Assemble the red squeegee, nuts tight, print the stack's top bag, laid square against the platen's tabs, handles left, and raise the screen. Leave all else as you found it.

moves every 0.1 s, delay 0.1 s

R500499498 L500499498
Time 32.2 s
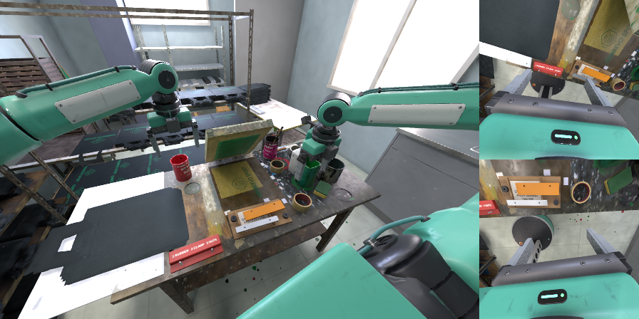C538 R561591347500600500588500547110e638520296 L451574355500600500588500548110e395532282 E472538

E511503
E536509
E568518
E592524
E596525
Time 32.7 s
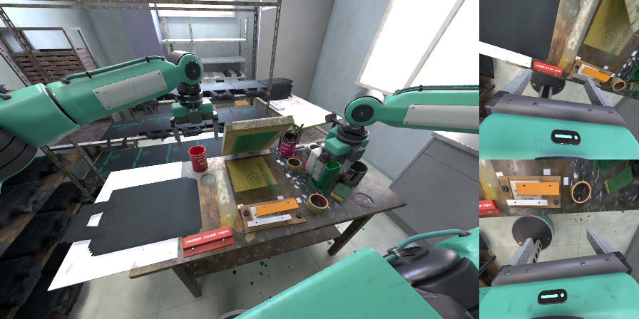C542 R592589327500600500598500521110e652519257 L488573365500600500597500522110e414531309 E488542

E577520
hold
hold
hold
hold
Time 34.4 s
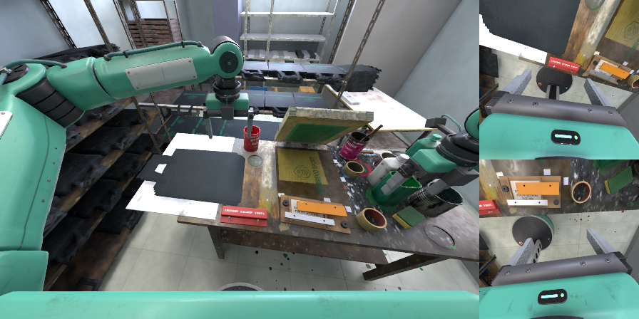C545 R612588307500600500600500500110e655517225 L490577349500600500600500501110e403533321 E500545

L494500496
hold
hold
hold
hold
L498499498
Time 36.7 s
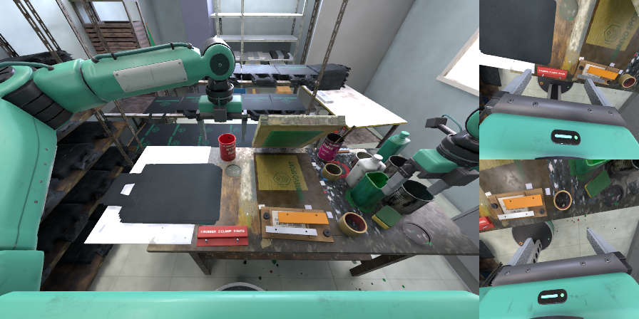C545 R612588307500600501600500500110e656518226 L489577348500600500600500501110e401533321 E500545

hold
hold
hold
hold
hold
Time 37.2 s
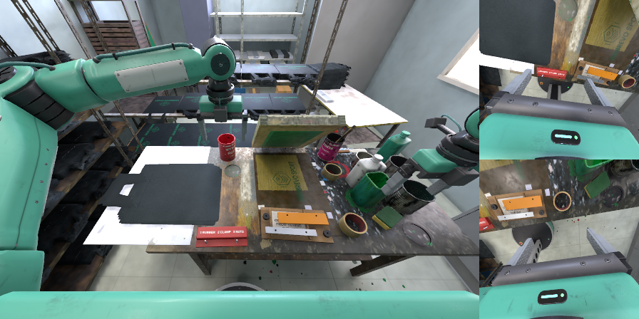C545 R611588307500600500600500500110e655517226 L489577348500600500600500501110e401533320 E500545

R500501500 L500501500
R499506499e500507502 L499506499e501507501
R499513498e500516502 L498514498e501516500
R499520498e500523502 L498521498e501523500
R499523499e501525502 L499523499e501525501
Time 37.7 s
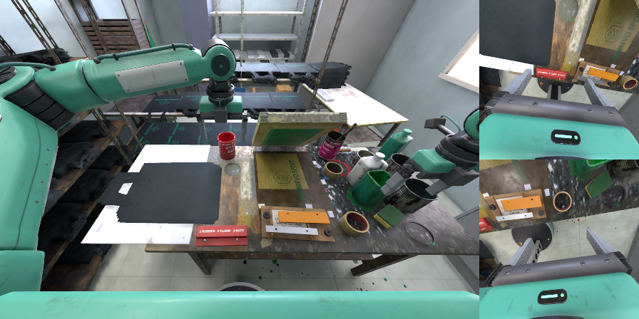C545 R612588307500600500600500500110e655517226 L489577348500600500600500501110e401533320 E500545

R499522499e501523502 L499522499e501523501
R499516499e500519502 L499516499e501518501
R499507498 L499507499
hold
hold
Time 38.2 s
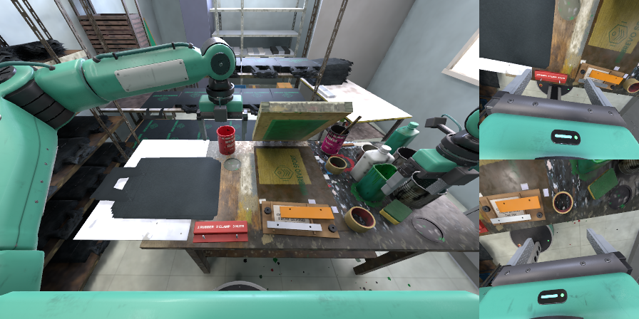C545 R611588307500600500600500500110e655518225 L489577348500600500600500501110e401533320 E500545

hold
hold
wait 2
R500501498500499501500
R501505498e504510500
R502509498500498502500e506516500
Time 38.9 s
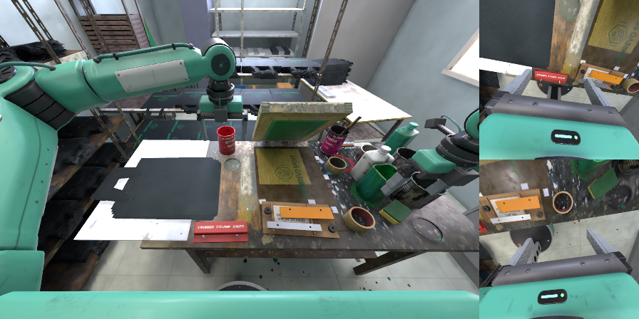C545 R612589306499600500600501501110e656519225 L489577348500600500600500501110e401533320 E500545

R502512498500497503500e508521499
R501515498501495504500e509524498
R498519498501494505500e510530500
R496522499501492505500e510534503
R492525500500491505500e510538507
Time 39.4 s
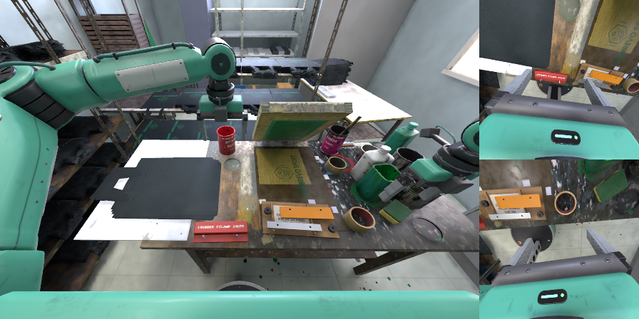C545 R612597306492600501599508509110e660532224 L489577348500600500600500501110e401533320 E500545

R488527502500489505500e509542512
R484528504501487505500e507543516
R479529506501484505500e506542520
R473529507501482505500e505541525
R469528509502480504500e501542530
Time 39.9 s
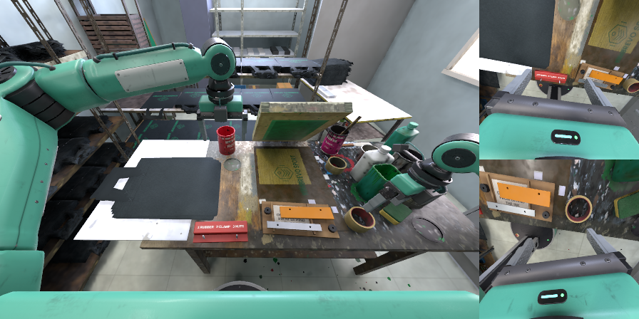C545 R605612309482598498593517532110e663552232 L489577348500600500600500501110e401533320 E500545

R466525510502478503500e498538535 Le501500500
R463523510502477502500e495532541
R459521512503474501500e492526548
R459519511503474499500e490520549
R465516509504476497500e488512545
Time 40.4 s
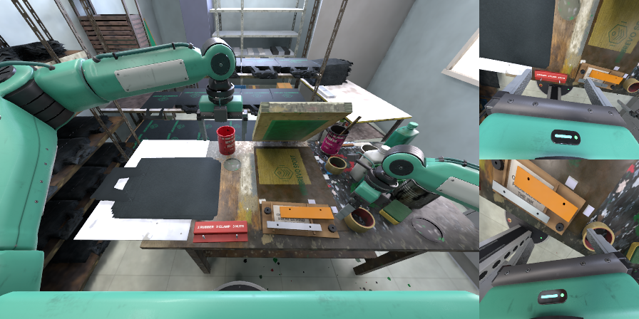C545 R586625314480598494572519567110e661567253 L489577348500600500600500501110e401532320 E500545

R467513508504475496500e486509545
R470510508504476495500e485503544
R474508507503477495500e484497542
R478506507503479494500e484492539
R482504506504480493500e484491535
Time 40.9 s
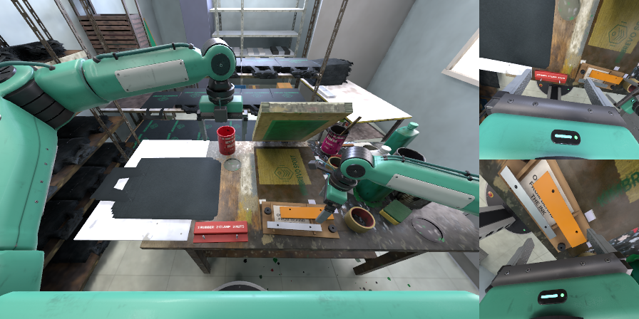C545 R571632319491599493537509592110e653568274 L489577348500600500600500501110e401532320 E500545

R486503505504482493500e485490530
R490502505503485494500e486490525
R493501505502488494500e489489521
R495500503502490495500e488490518
R496500502502493496500e492491513
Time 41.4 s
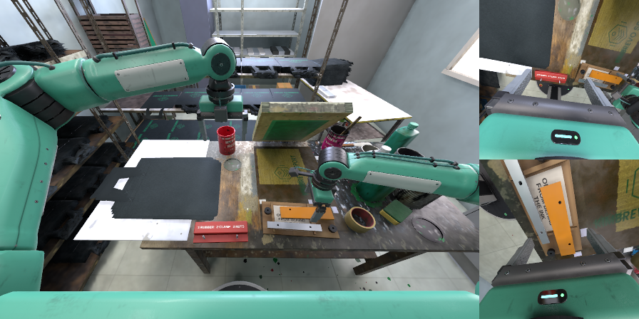C545 R565633322505600498509501600110e646562286 L489577348500600500600500501110e401532320 E500545

R498499501501496498500
R499499500500498499500
hold
hold
hold
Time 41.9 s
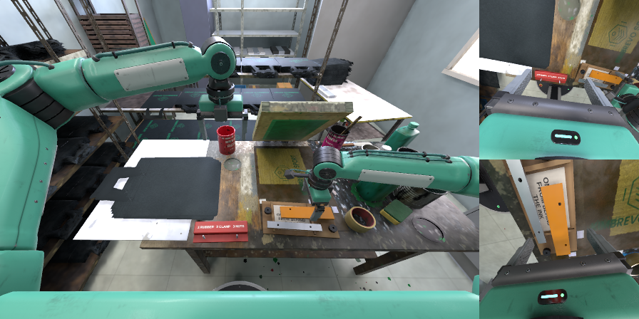C545 R565633323507600499505500600110e645560288 L489577348500600500600500501110e401532320 E500545

hold
R499499498
R499498498
R499498498
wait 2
R500511499500501499460
R500524499500501499460
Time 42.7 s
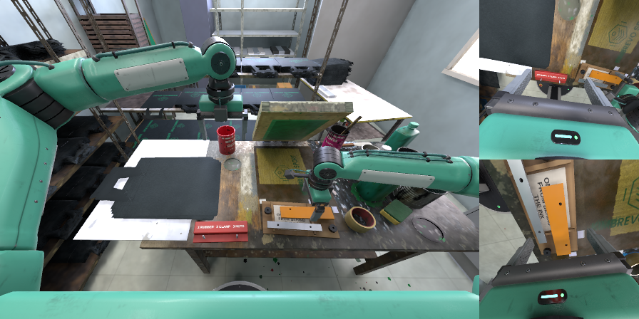C545 R565634323507600499506500600106e645561289 L489577348500600500600500501110e401532320 E500545

R500531498501501499460
R500530499501501500474
R500525499
R500520499
R499511499
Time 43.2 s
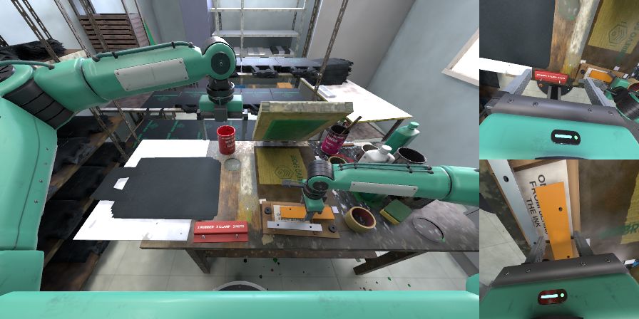C545 R565648322508600500507500600058e644568290 L489577348500600500600500501110e401532320 E500545

hold
R499499499
R500499499500500500460
R500499499500500500460
R499499499500500500460
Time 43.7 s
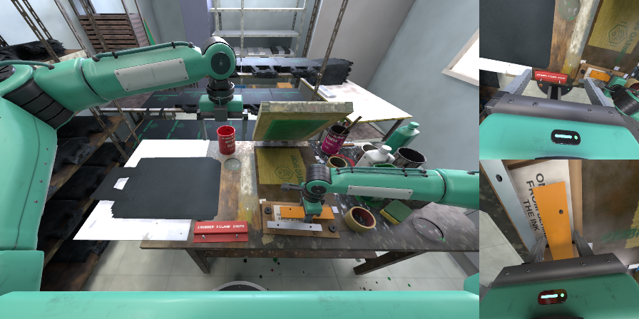C545 R565650323508600500507500600048e644568290 L489577348500600500600500501110e401532320 E500545

R499498499500500499490
R499498499500500499490
R499499499500500500490
hold
hold
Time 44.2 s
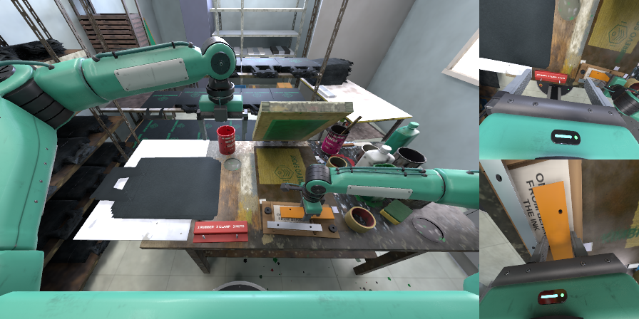C545 R565650322508600500507500600045e644568290 L489577348500600500600500501110e401532320 E500545

hold
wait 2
R497487498 L489509493502508498460
R492476496e499489504 L478519487504516496460
R477474490500499500500e490491514 L467528481505523495460
R462479483500498501500e481495524 L463532479506526494460
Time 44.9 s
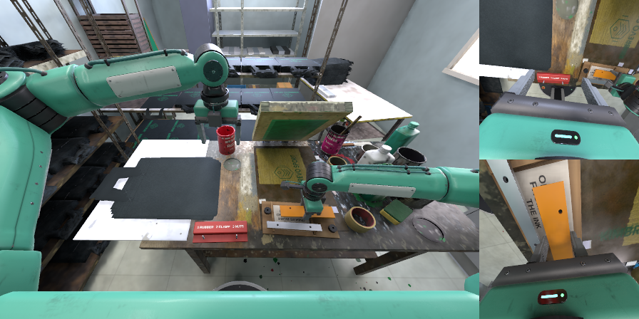C545 R563644321508600500507500600045e642565292 L483582345503600503599497486076e390538316 E500545

R453488480500498501500 L462535478506528494460
R451495479500498501500 L462535477506529494460
R450499477500498502500 L462534477506529494460
R450499477 L462534476506529494470
R450499477500498502500 L463534476506529494500
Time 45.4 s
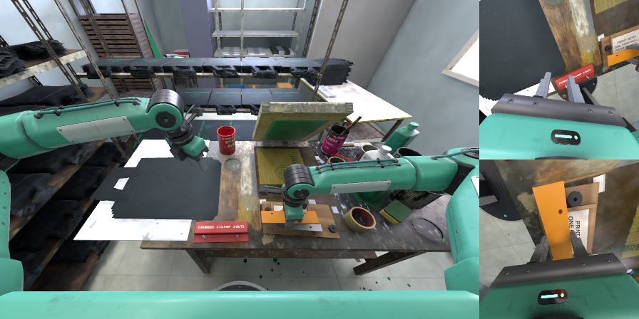C545 R539640311505600500503500600045e625570309 L464601334518598509578492439030e364554296 E500545

R450499477e452511531 L463535476506529494500
R450499478500498502500e448510528 L463534476506529494500
R450499478500498502500e446510525 L463534476506529494500
R450500478500498502500 L463534476507529494500
R451502478 L465533476507528494500
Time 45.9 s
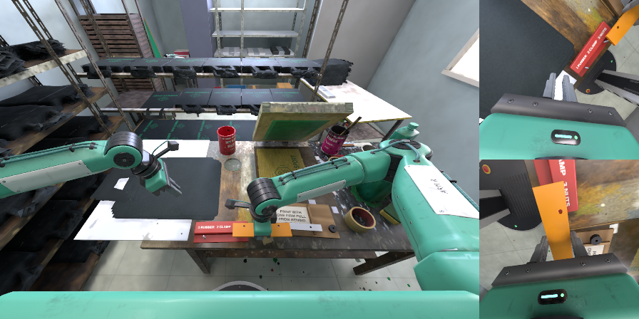C545 R513640300503600500500500600045e597576323 L445619322533594506536494407014e346563267 E500545

R451504478500498502500 L470528479506524495500
R454505479 L477522484504519497500
R462505482500499502500 L487512491502511499500
R472504486
R486502493500499501500 L501499499500501500500
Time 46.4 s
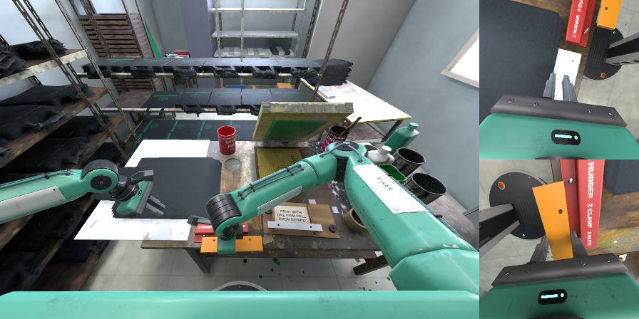C545 R490643290501600500498500600045e573583327 L432631314541591501504500400014e342563253 E500545

R496500497
hold
hold
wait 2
R502500500 L502498500
R503500500 L504498500
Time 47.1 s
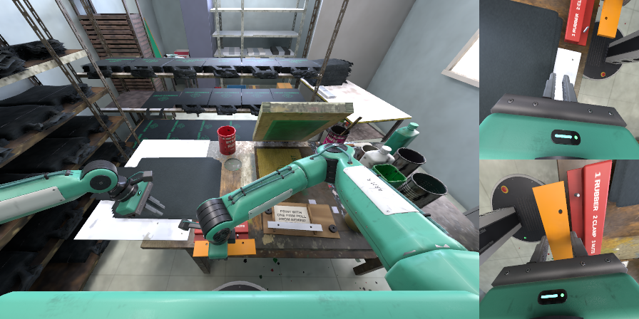C545 R487643289500600500497500600045e571583327 L433631314541591501503499400014e342563253 E500545

hold
hold
hold
R495500509
R489501518500501500500
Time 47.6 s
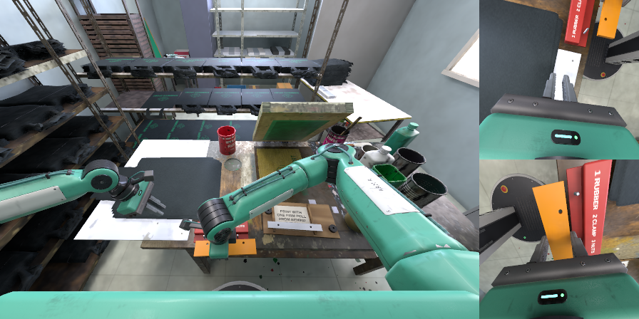C545 R487644290500600500497500600045e571583327 L433631314541591501503499400014e342563254 E500545

R488504520
R490505516501501501500
R495503509501501501500
hold
hold
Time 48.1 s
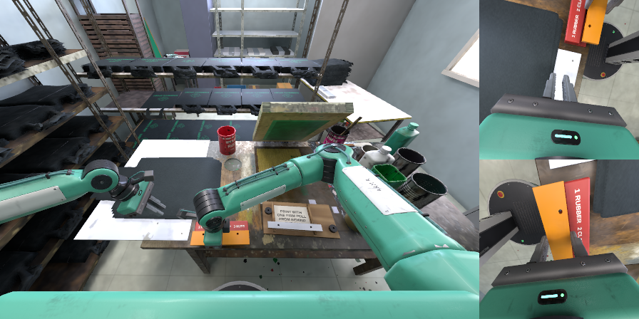C545 R482646297500600500499500600045e570583327 L433631314541591501503499400014e342563253 E500545

hold
R500502500
R500505500
R501507499
R501508499
R501509499499500500500
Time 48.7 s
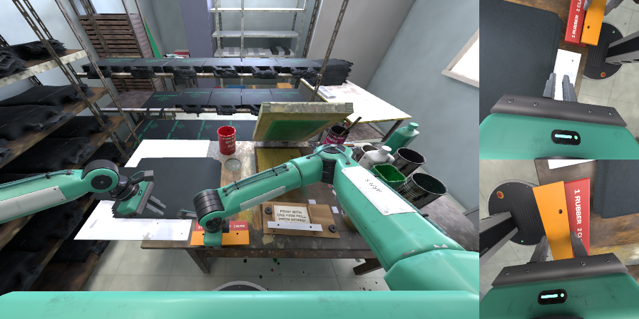C545 R482647298500600501499499600045e569584327 L433631314541591501503500400014e342563254 E500545

L501500500
hold
hold
R501506499
R501503499
R501500499e499496501
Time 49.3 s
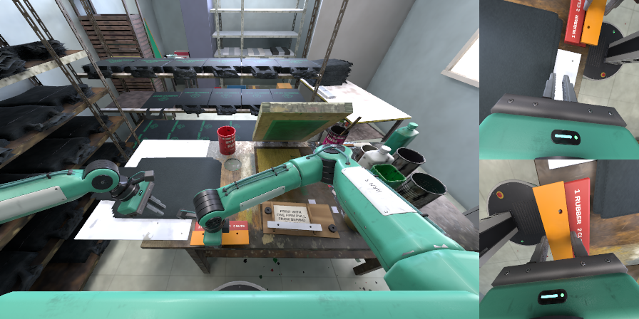C545 R482647298500600501499499600045e569584328 L433631314541591501503499400014e342563254 E500545

R501497499e499495501
R501496499
hold
hold
hold
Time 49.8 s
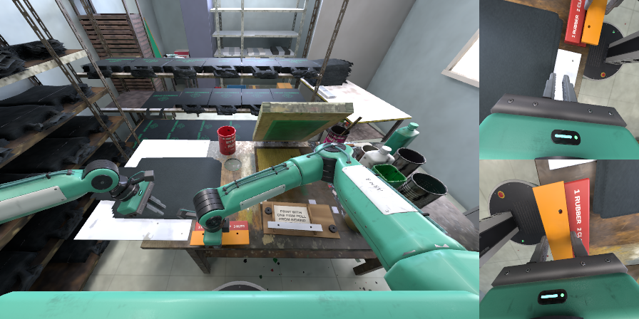C545 R482646297500600500499500600045e570583328 L433631314541591501503499400014e342563254 E500545

R501502499
R501505498
R502507498
R502508499
R502508499
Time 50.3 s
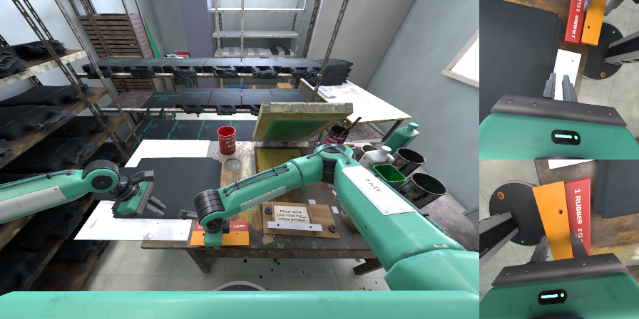C545 R482648297499600500499500600045e570584327 L433631314541591501503499400014e342563254 E500545

hold
hold
R501502499
R501499499
R501496499
R501493499
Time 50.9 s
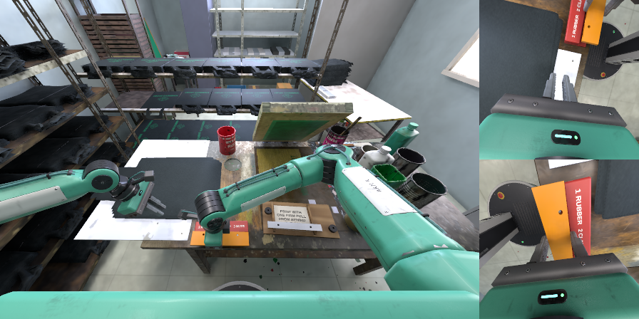C545 R482647297500600500499500600045e570584327 L433631314541591501503499400014e342563253 E500545

hold
hold
R501499499
hold
hold
R501499500501499497500
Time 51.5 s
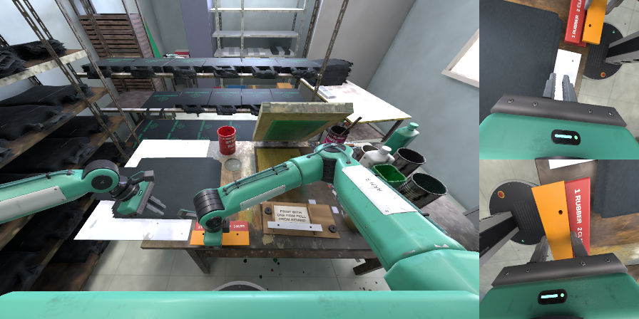C545 R482646297500600500499500600045e570583327 L433631314541591501503499400014e342563253 E500545

R501499500501499494500
hold
R501500499
R502502499
R501504499
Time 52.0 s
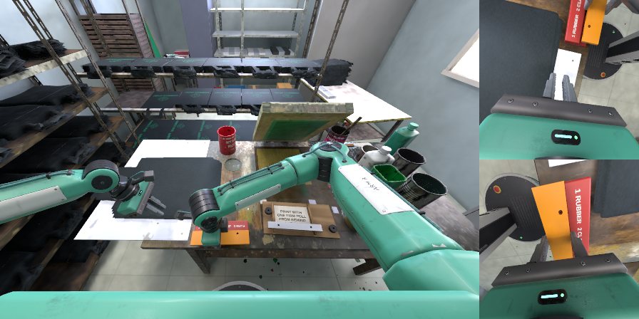C545 R483647297505600501498500600045e567582328 L433631314541591501503499400014e342563254 E500545

R501506499
R500507499
hold
R501500500
hold
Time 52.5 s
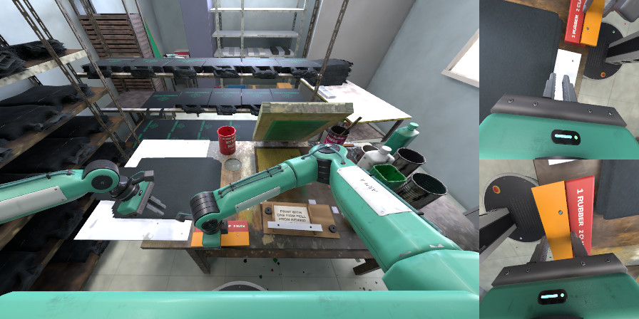C545 R482649297505600501498500600045e567584327 L433631314541591501503499400014e342563253 E500545

R501499499
hold
hold
R501499499500500500513
hold
hold
